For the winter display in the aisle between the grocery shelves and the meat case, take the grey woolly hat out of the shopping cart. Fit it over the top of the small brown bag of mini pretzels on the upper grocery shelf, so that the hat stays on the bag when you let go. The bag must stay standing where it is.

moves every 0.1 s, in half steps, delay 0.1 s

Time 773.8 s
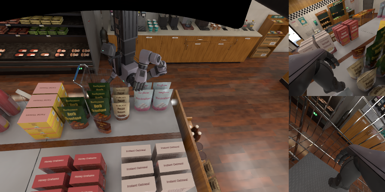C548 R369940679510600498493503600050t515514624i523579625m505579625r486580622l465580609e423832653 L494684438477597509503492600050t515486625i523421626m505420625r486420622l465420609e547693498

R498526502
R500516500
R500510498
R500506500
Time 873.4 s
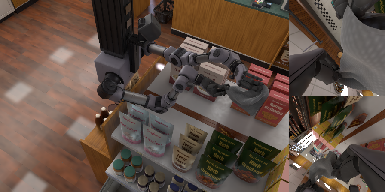C552 R602743446578449462544586474000t515535625i521551626m505550626r489547622l472548609e524817477 L626717427577496436563525574001t515462625i521446627m505445627r489453621l472451610e550759523

R497520495498502492500 L503524488
R498512496 L501512493
hold
L500500500
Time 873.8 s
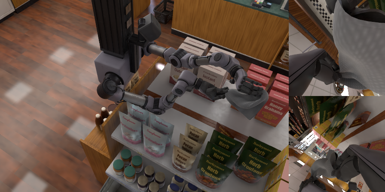C552 R601747445575445462547584472000t515535625i521551626m505550626r489547622l472548609e521824479 L627721425577495436563524574001t515462625i521446627m505445627r489453621l472451610e550760522

hold
hold
hold
hold
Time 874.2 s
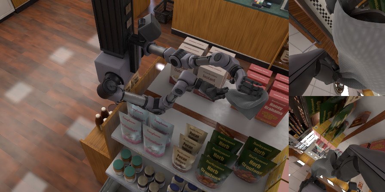C552 R601747445575445462547584472000t515535625i521551626m505550626r489547622l472548609e521824479 L627721425577495436563524574001t515462625i521446627m505445627r489453621l472451610e550760522

hold
hold
R502500499499500498500 L496494502500502500500
L494490505501504502500
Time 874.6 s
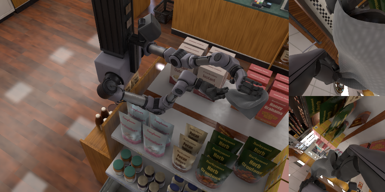C552 R601747445575445462547584472000t515535625i521551626m505550626r489547622l472548609e521824479 L627721425577495436563524574001t515462625i521446627m505445627r489453621l472451610e550760522

R504502498496502497500 L488484508504504503500
R505504497496502495500 L485482511504504505500
R505504497497502493500 L480476514505506506500
R505504497497502493500 L479474516509508509500
